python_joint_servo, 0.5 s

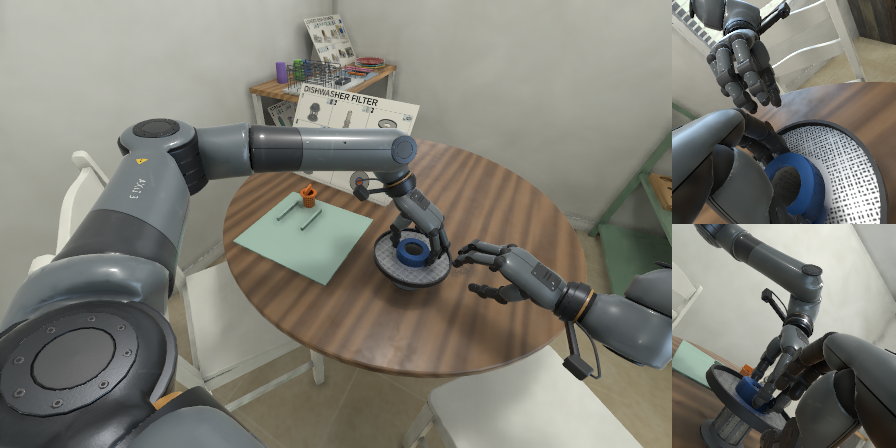R joints 82 66 -95 100 -147 -30 -126, 535 12 114, 20 69 -69, 18 67 72, 41, tips 17 18 123, 26 76 124, 6 76 124, -13 40 67. L joints 76 67 -73 100 121 -59 -51, 562 126 93, 1 0 -100, 0 100 0, 59, tips 16 -8 124, 27 -84 125, 6 -83 124, -13 -42 57. Torso joints 527. Base. Head 32 41. Camera 120 45 529, 64 40 -66, 53 -85 0
right.servo_j([1.429, 1.153, -1.651, 1.741, -2.563, -0.518, -2.200])
right.gripper.move(0.041)
right.move_thumb(0.017, 0.018, 0.123)
right.move_index(0.026, 0.076, 0.124)
right.move_middle(0.006, 0.076, 0.124)
right.move_ring(-0.013, 0.040, 0.067)
left.servo_j([1.327, 1.177, -1.272, 1.749, 2.119, -1.025, -0.890])
left.gripper.move(0.059)
left.move_thumb(0.016, -0.008, 0.124)
left.move_index(0.027, -0.084, 0.125)
left.move_middle(0.006, -0.083, 0.124)
left.move_ring(-0.013, -0.042, 0.057)
torso.move(0.527)
base.move(0.000, 0.000, 0.000)
head.move(0.562, 0.716)

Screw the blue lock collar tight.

right.servo_j([1.429, 0.993, -1.710, 1.579, -2.530, -0.645, -2.252])
right.move_middle(0.006, 0.076, 0.125)
right.move_ring(-0.013, 0.040, 0.066)
left.servo_j([1.349, 0.925, -1.210, 1.405, 2.221, -1.515, -1.508])
left.gripper.move(0.045)
left.move_thumb(0.020, -0.045, 0.117)
left.move_index(0.025, -0.064, 0.123)
left.move_middle(0.006, -0.065, 0.120)
left.move_ring(-0.013, -0.043, 0.056)
